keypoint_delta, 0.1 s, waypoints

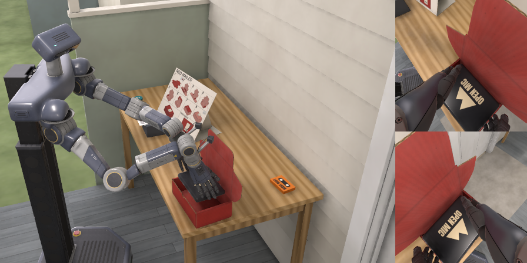R 17 1126 1468, -11 72 69, 59 60 -53, 30, tips 55 104 74, 27 143 97, 5 155 101, -18 145 97, -40 123 85. L 3 1124 1496, 46 72 -52, 5 -61 -79, 30, tips 56 -104 74, 27 -143 97, 4 -154 101, -17 -145 97, -39 -122 85. Base. Camera 2085, 0 52 85, 100 0 0

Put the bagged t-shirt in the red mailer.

R500515505503503498497497502t500500500i500500499m500499501r501497504l499499501 L500516501500501502500495494t501500499i499499499m500500501r500503504l499500500 B500500500
